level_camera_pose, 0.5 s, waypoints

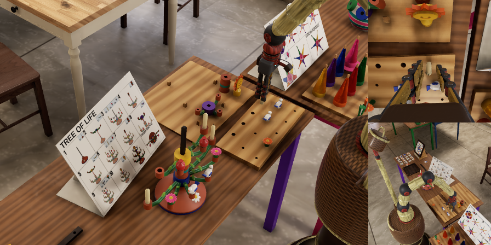R 370 1311 1566, 0 100 0, 57 0 82, 31. Base. Camera 1387, 3 69 72, 100 -4 0
R592828641500600500557500582031 B500500500

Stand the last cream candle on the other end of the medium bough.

R592831641499600500557500582031
